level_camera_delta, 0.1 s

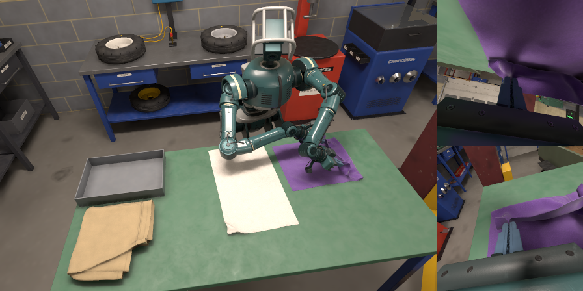R 473 940 1007, 87 49 11, 13 0 -99, 2. L 512 943 849, 82 56 11, -13 0 99, 3. Base. Camera 1823, -3 69 73, 100 5 0

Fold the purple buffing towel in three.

R492505498500500500503 L492505499500500500503 B500500500
